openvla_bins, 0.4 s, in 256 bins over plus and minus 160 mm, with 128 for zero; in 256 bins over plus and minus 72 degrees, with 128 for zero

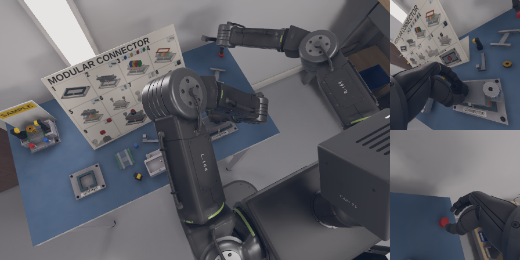R 116 -341 1006, -4 35 93, 29 -89 35, 29, tips 13 19 105, 20 60 106, 6 60 105, -8 34 55, -18 33 50. L 79 -46 841, -4 35 93, 87 47 -14, 29, tips 12 -18 104, 20 -59 105, 6 -59 105, -8 -34 48, -18 -34 43. Base. Camera 1711, 4 -35 -94

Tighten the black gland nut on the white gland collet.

128 128 128 128 128 128 91 128 128 128 128 128 128 128 128 128 128 128 128 128 128 128 128 128 128 125 157 203 44 128 128 128 128 128 128 128 128 128 127 127 127 128 127 128 128 128 128
